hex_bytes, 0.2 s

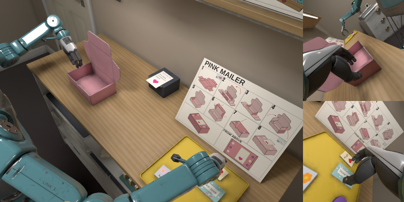R 194 731 370, 0 100 -1, 73 0 68, 64, tips 15 7 125, 21 87 126, 4 87 125. L -392 714 975, 17 97 -17, -67 24 70, 40, tips 15 -20 124, 22 -75 125, 5 -73 125. Base. Camera 1630, 0 71 70, 100 0 0

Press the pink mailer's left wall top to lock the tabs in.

80580B8068008008004EA8008008008008008008008008008048757EB6207FC7D0981800800800800800800800800800800800800
